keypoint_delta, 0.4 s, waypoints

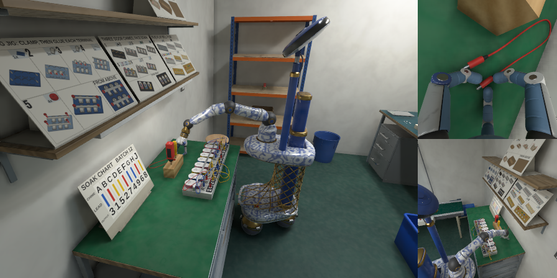R -244 831 1436, -36 86 -36, -92 -25 31, 23, tips 0 -19 132, 17 10 133, -16 11 132. Base. Camera 837, 0 43 90, 100 0 0

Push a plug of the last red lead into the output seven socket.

R497507499488496504511502496t500506500i495496500m505496500 B500500500
